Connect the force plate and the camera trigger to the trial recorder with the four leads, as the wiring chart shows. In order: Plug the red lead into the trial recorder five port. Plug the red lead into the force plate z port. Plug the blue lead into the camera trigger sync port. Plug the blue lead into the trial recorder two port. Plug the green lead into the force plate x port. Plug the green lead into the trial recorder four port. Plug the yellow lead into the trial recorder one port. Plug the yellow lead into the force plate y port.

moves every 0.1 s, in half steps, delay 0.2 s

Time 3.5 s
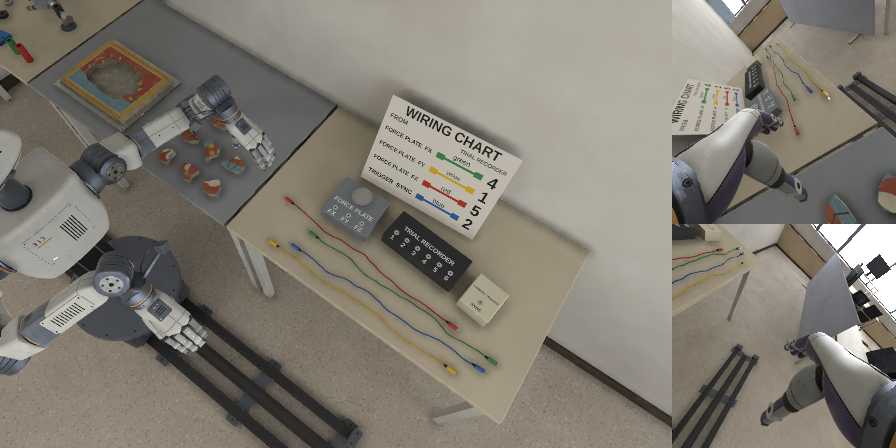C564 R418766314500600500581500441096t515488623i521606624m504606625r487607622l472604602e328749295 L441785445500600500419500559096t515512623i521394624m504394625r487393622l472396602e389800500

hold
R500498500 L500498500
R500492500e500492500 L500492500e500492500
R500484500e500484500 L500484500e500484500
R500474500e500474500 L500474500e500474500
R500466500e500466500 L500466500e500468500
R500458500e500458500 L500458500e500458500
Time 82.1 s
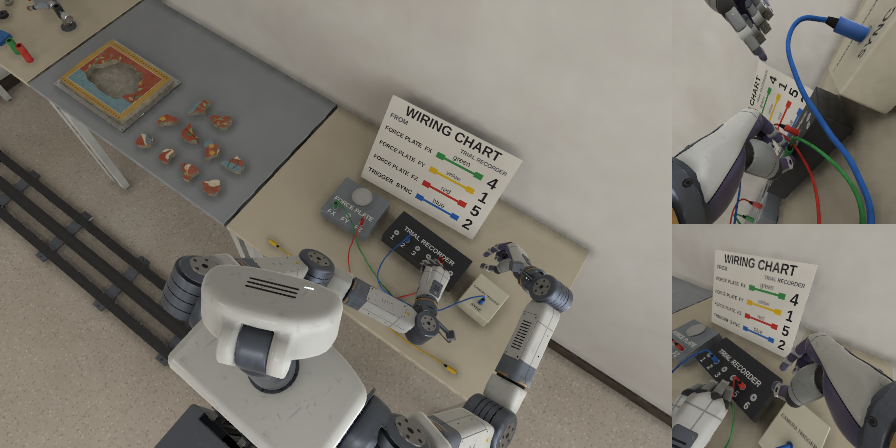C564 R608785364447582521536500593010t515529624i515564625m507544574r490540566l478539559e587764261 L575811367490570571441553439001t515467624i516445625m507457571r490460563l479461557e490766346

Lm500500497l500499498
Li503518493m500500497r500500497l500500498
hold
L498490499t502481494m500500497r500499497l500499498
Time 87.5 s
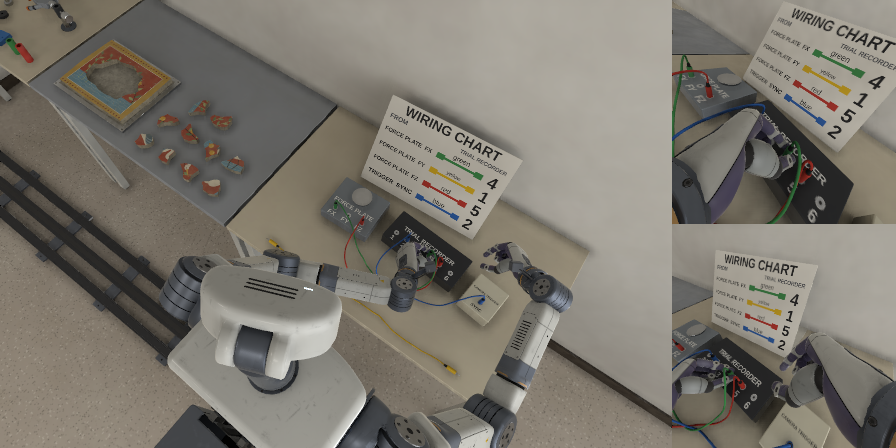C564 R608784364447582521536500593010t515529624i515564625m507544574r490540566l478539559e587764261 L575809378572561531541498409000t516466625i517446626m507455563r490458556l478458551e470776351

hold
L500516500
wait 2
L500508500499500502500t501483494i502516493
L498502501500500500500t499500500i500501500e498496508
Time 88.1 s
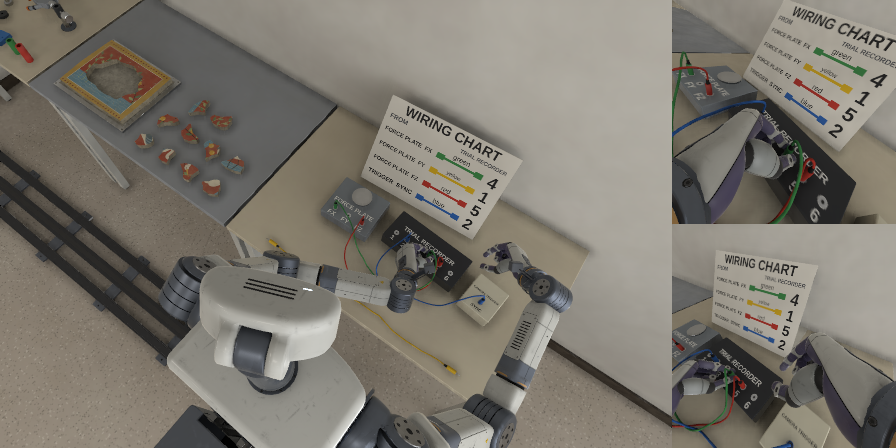C564 R608784364447582521536500593010t515529624i515564625m507544574r490540566l478539559e587764261 L575810378573561532541498409000t517465625i517446626m507455563r490458556l478458551e470776351

L498500501t500502500i500498500
L494496498t501504500i501496500
L482476490t500507499i499490499m500500502r500501502l500501501
R499498496 L467452484501502504500i498489499m500502506r500503503l500500503
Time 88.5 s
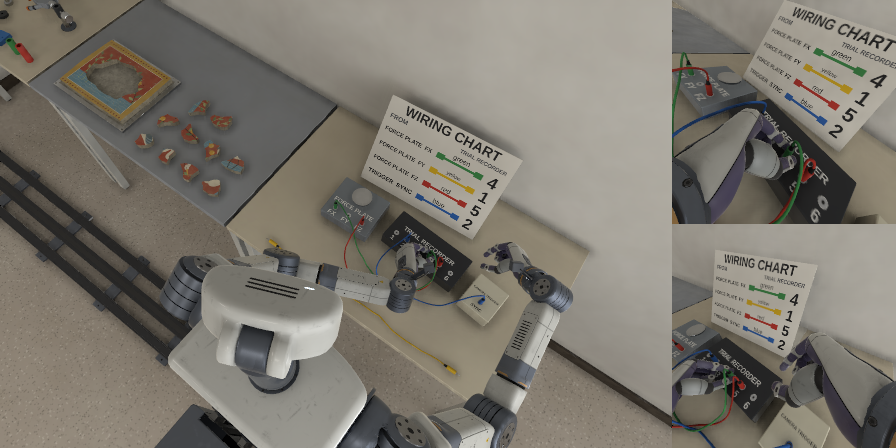C564 R608785364446582521536500593010t515529624i515564625m507544574r490540566l478539559e587764261 L575810378573561531541498409004t516468625i517444626m507455563r490458556l478458551e469776352

R496494480495502490500 L460418474503506518500t499502500i499494500m500501504r500502506l500501504
R489492461489504480500 L460394467504510530500t499498500i499499500m500501507r500501504l501503504e495484532
R483488443486506471500 L460384467505514541500m499499504r500500503l501502505e511472541
R483486430483506466500 L454392472507518548500m499499504r500500502e519464543
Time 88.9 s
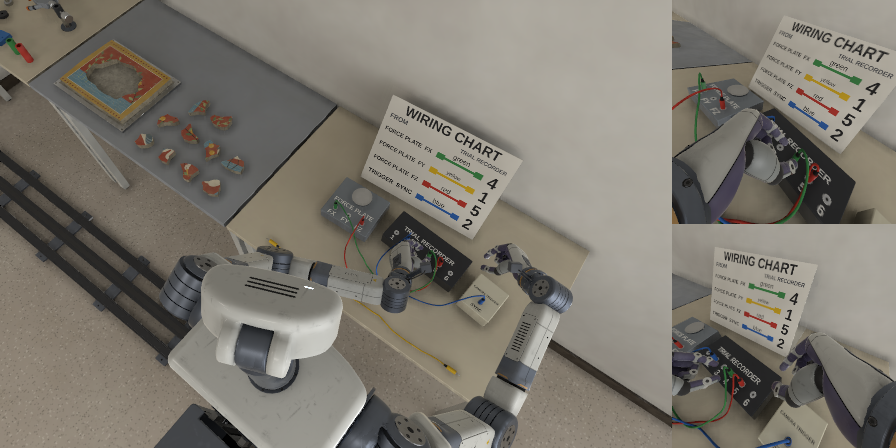C564 R608784362450584519536500593010t515529624i515564625m507544574r490540566l478539559e588764260 L568799374569566530539502408014t516474624i515434625m507456567r490460561l478459554e465776354

R480484425480506463500 L437414486508520552500m500500502r500500502e507466546
R478486427480506463500 L421438500508518552500m500500502r500500502l500500502
R479488431480506463500 L407458512508518552500r500500502e467510505
R480490434481506465500 L403472519506518550500m500500502r500500502e452554442
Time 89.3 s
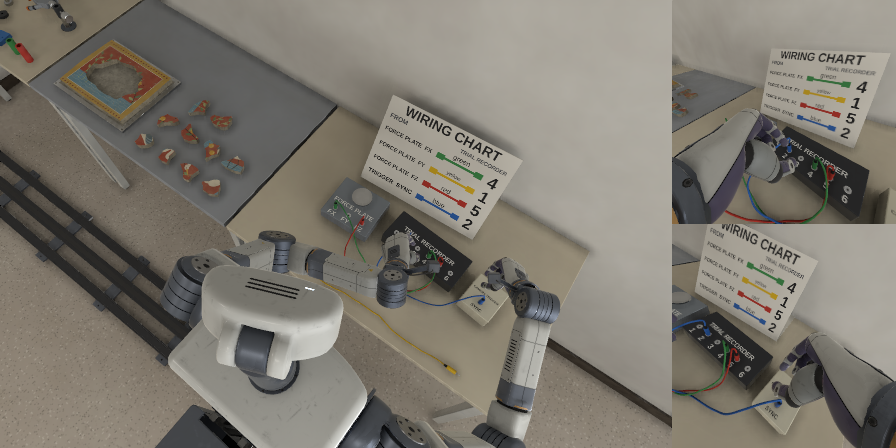C564 R605781346475596509542502591010t515529624i515564625m507544574r490540566l478539559e590763244 L554779370545585526522518404011t515471624i515435625m506456572r490460564l479461559e466769365

R480494434481506465500 L393486523506518550500e441574410
R479498431482506463500 L383492528508516552500e438564415
R476506434480506463500 L376500532509516553500e432544440
R474512438478506462500 L375506536508518552500e424530461
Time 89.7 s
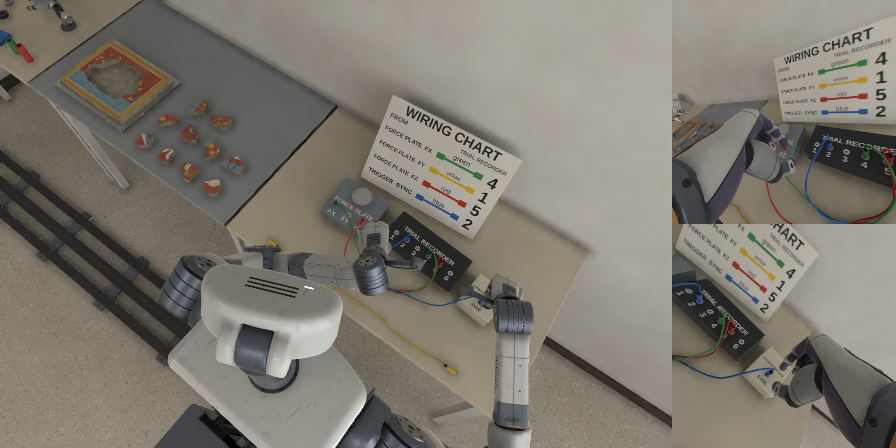C564 R602780332500600497546502589010t515529624i515564625m507544574r490540566l478539559e591760234 L533775374518595526503526403011t515471624i515435625m506456574r490460566l478461560e455780352

R473522442478506462500 L375512536508518552500e417522463
R473528444480506463500 L377516535508518552500e416520452
R472536446480506463500 L378524531509518553500e414520437
R471542450480508463500 L381530528509518553500e411518426
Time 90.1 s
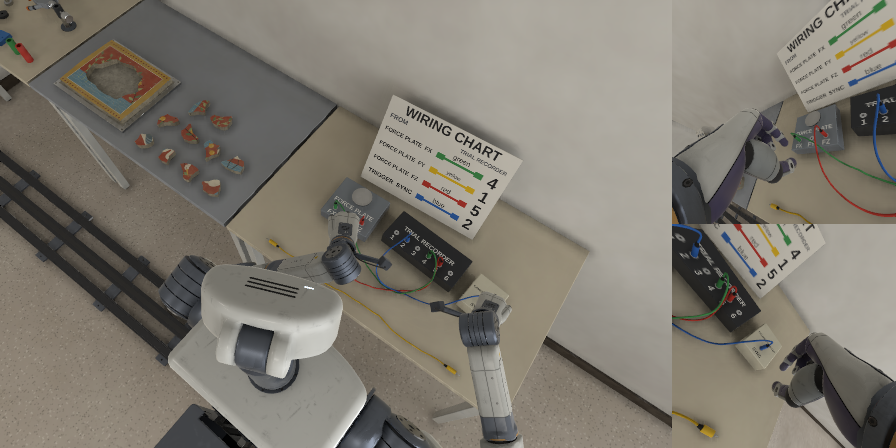C564 R598784320525595483551502586010t515529624i515564625m507544574r490540566l478539559e590760228 L507777381488595530481528406011t515471624i515435625m506456574r490460566l478461560e440785344

R470550454478508462500 L386542527508518552500e410510415
R469556457478506460500 L390554526507518554500e400496431
R469564457478506460500 L395572523507518554500
R470566460480508461500 L403584519508518552500
